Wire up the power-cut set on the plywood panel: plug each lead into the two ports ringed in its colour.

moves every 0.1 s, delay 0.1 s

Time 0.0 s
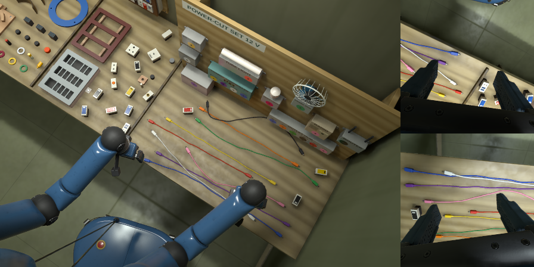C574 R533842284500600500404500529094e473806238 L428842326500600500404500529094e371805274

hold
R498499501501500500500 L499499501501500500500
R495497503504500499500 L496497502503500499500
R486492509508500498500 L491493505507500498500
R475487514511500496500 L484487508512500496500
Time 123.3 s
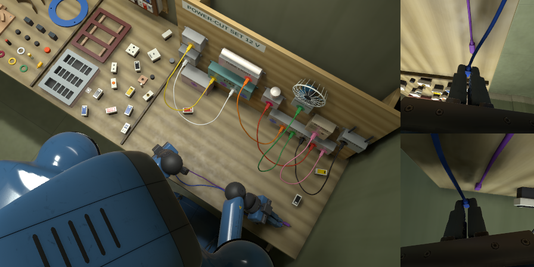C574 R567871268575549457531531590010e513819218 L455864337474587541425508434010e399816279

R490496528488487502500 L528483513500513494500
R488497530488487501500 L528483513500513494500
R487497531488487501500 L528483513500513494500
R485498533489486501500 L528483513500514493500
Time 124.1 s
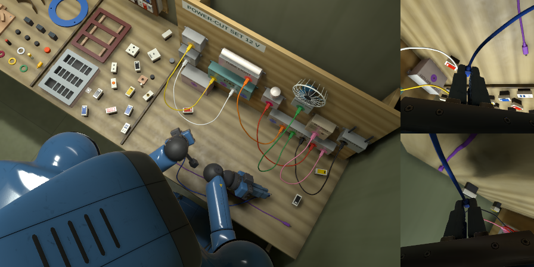C574 R555869297589539475494562578010e515820237 L481850348508589545408524469010e410819283

R483500538490485498500 L529487511502514493500
R485499538490486497500 L529489511502514493500
R486499539490486497500 L529490511503515493500
R489498539490486496500 L529492510503515494500
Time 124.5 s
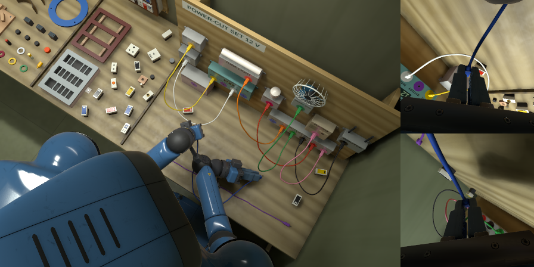C574 R549869315594532490481575564010e511819249 L494845353527586543406534491010e415819285

R492497539490486495500 L530493511503514494500
R495496538490486495500 L531495512504515494500
R499495536489486495500 L531497513504515494500
R504495534489487494500 L531499514504515494500
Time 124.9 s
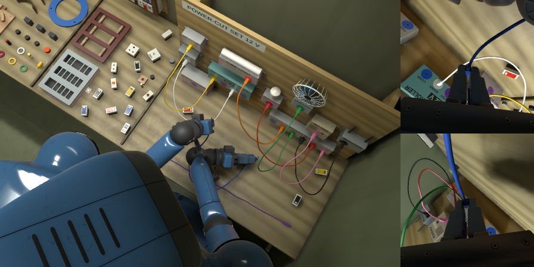C574 R547868331597524505476585546010e508816260 L507843358544581540410542514010e421820289

R508494533490487493500 L531501514504515495500
R512493532489487494500 L531502516504515495500
R514492530489487495500 L530503517504515495500
R515494525489488495500 L525503517503514495500
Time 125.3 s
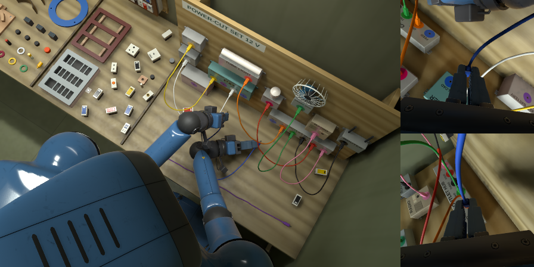C574 R552865345596518521477594526010e509814265 L521844365558575533419547536010e428820295

R515495521490489496500 L519502517502513495500
R512497517494493498500 L513500515501508497500
R508499513498497500500 L508499512501503499500
R504500507 L504499507
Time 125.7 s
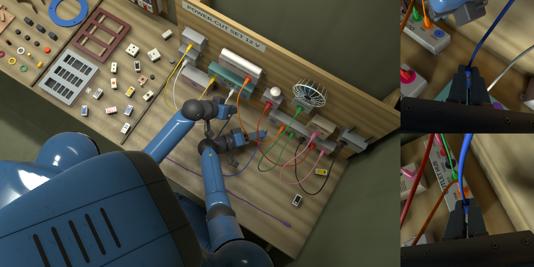C574 R557864353594517529478596514010e511814267 L528844372565571526427550547010e434819301

L501500502
hold
hold
hold
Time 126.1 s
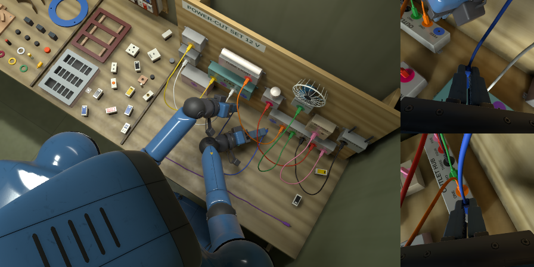C574 R557864354594517529478596514010e511813268 L528845372565571526427549547010e434819301

hold
hold
hold
R504500505500500499500 L503499506500499499500
R508500511 L505498511501499498500
